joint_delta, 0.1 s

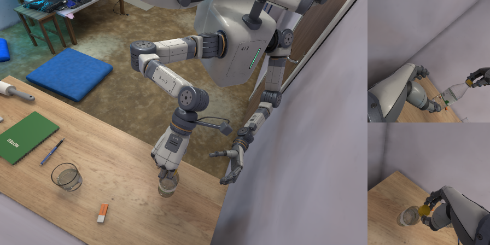R joints 117 79 -105 98 63 -84 62, 454 -452 251, -1 -2 -100, 71 -71 1, 21, tips 15 23 124, 24 62 126, 6 57 125, -10 43 56, -22 41 51. L joints 33 -1 -66 69 73 9 47, 456 -252 131, -1 -100 2, -100 1 -3, 85, tips 15 3 125, 21 -97 125, 4 -97 125, -12 -97 121, -28 -98 106. Torso joints 586. Camera 649 -569 792, -50 32 -80, 34 93 15

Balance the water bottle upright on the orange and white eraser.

R512499490403503521452484t503530489i497481492m500491496r500500500l501499501 L497500505503501496495501t500500500i499500500m500500500r500501500l500500500 T499
